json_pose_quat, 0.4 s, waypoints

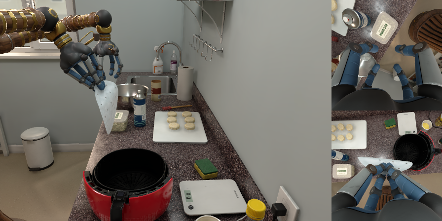R 716 134 1269, 55 11 -83, -44 -80 -40, 3, tips 0 -11 182, 10 -1 183, -2 11 184, -13 0 185. L 579 518 1201, 0 0 -100, 0 -100 0, 72, tips 0 46 179, 45 0 179, 0 -46 179, -46 0 179. Base. Camera 1145 -714 1567, -18 90 -40, 98 20 2
{"right": {"position": [0.716, 0.134, 1.269], "rotation": [0.139, -0.914, 0.281, -0.259], "gripper": 0.003, "thumb": [0.000, -0.011, 0.182], "index": [0.010, -0.001, 0.183], "middle": [-0.002, 0.011, 0.184], "ring": [-0.013, 0.000, 0.185]}, "left": {"position": [0.579, 0.518, 1.201], "rotation": [0.001, 1.000, 0.000, -0.001], "gripper": 0.072, "thumb": [0.000, 0.046, 0.179], "index": [0.045, 0.000, 0.179], "middle": [0.000, -0.046, 0.179], "ring": [-0.046, 0.000, 0.179]}, "base": [0.000, 0.000, 0.000]}

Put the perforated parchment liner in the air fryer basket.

{"right": {"position": [0.823, 0.017, 1.273], "rotation": [0.102, -0.868, 0.398, -0.280], "gripper": 0.000, "thumb": [0.000, -0.004, 0.178], "index": [0.001, 0.000, 0.180], "middle": [0.000, 0.001, 0.180], "ring": [-0.001, 0.000, 0.180]}, "left": {"rotation": [0.000, 1.000, 0.000, -0.001], "index": [0.046, 0.000, 0.179]}}
